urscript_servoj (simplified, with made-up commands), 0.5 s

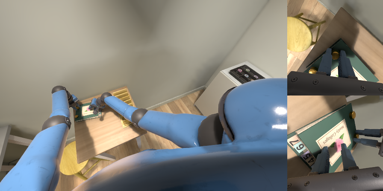R joints -31 37 41 38 -46 33, 610 218 849, 25 67 -70, 24 66 71, 30. L joints 12 48 32 0 -80 -162, 667 337 840, 0 0 -100, 49 -87 0, 20. Torso joints 706. Base. Camera 94 -26 1620, 52 -20 -83, -36 -93 0
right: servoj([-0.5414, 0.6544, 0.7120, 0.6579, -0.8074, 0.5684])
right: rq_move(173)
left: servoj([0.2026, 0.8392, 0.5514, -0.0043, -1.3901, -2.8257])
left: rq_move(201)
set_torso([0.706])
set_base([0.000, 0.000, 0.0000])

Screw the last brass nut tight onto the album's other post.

right: servoj([-0.5421, 0.6698, 0.6561, 0.6706, -0.7879, 0.5464])
right: rq_move(169)
left: servoj([0.2018, 0.8729, 0.4821, -0.0079, -1.3626, -2.4809])
left: rq_move(161)
set_base([0.000, 0.000, -0.0001])
